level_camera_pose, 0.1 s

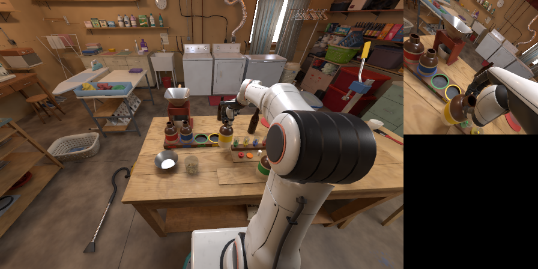R 156 494 662, 0 100 -1, -19 1 98, 29, tips 21 42 176, 34 91 177, 8 94 178, -14 61 80, -31 60 72. Base. Camera 748, 0 66 75, 100 0 0
R539624416500600499481501598029t500500500i500500500m500500500r500500500l500500500 B500500500

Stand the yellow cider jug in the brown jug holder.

R533622428500600501489499599015t503536487i497484495m500480492r499500500l501500500
